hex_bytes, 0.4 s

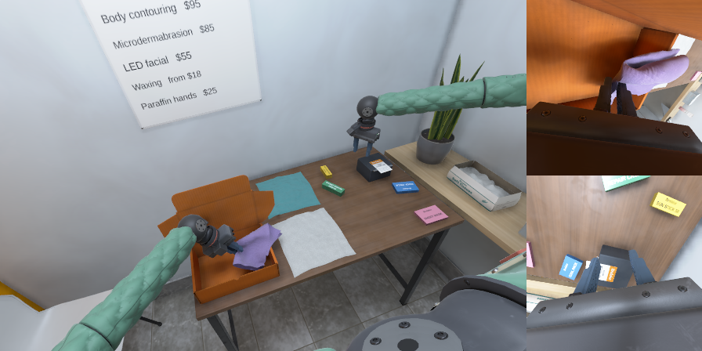R 362 674 920, 0 100 0, -70 0 72, 48. L -181 763 515, 52 84 15, 80 -54 25, 10. Base. Camera 856, -7 64 77, 99 12 0

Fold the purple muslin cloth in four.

8008008008008008009028146B8836775805806F42800800800
